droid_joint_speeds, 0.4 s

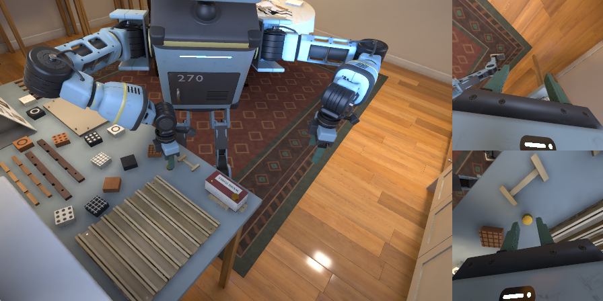R joints 127 31 -126 131 -102 61 -10, 334 -137 32, 0 0 -100, 94 35 0, 35. L joints 130 71 -105 120 93 -87 -56, 419 349 157, 1 0 -100, 97 -25 1, 73. Torso joints 424. Base. Camera 993 -70 767, -69 14 -71, 12 99 8

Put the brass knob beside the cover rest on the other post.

[-0.12, -0.04, -0.04, -0.07, -0.13, -0.03, 0.04, 0.68, 0.00, 0.00, 0.00, 0.00, 0.00, 0.00, 0.00, 0.34, 0.000, 0.000, 0.000, 0.000]
